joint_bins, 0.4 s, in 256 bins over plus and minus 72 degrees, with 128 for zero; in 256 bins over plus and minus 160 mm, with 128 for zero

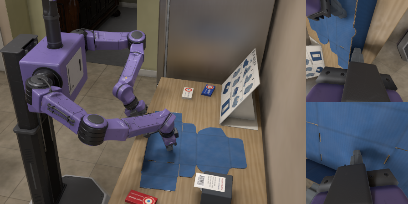R joints 80 36 82 83 -70 -67 41, 574 -103 18, 12 30 -95, 41 -88 -23, 0. L joints 92 16 70 113 -100 -94 45, 457 -15 66, 54 1 -84, -84 -1 -54, 0. Torso joints 735. Base. Camera 623 -1311 1031, -9 84 -54, 99 13 3

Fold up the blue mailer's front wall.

126 127 129 127 127 129 127 0 120 127 132 108 133 140 104 0 133 128 128 128
